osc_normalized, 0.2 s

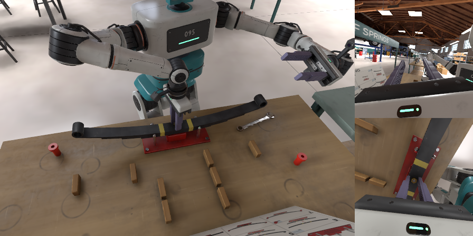R 344 -179 86, 0 1 -100, -100 9 1, 28. L 546 82 392, -13 -96 25, -94 20 27, 62. Base. Camera 795 -484 743, -54 37 -75, 54 84 3

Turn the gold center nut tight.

[0.000, 0.000, 0.000, -0.001, -0.001, 0.082, 0.57, 0.000, 0.000, 0.000, 0.000, 0.000, 0.000, 0.02, 0.000, 0.000, 0.000]
